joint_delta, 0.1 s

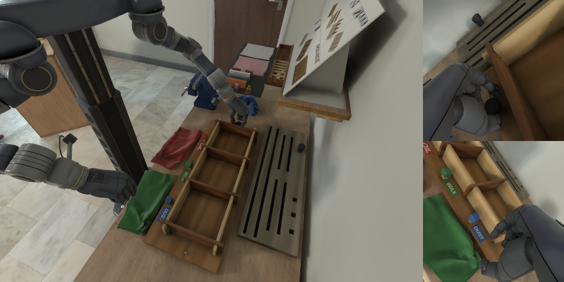R joints 88 78 -100 117 89 -49 -22, 393 -234 162, 4 4 -100, 67 74 5, 22, tips 15 21 124, 15 73 126, 6 43 74, -10 41 66, -22 39 59. L joints 93 54 -109 109 22 -60 50, 435 338 52, 1 -1 -100, -95 -31 -1, 9, tips 12 -29 125, 24 -61 125, 7 -44 69, -9 -41 62, -22 -41 56. Torso joints 693. Base. Camera 775 -312 720, -41 54 -74, 79 62 1

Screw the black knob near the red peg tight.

R497500500499498500504501t500500500i500500500m500500500r500500500l500500500 L500502501494502504496491t496483497i500513496m500500500r500500500l500500499 B500500500
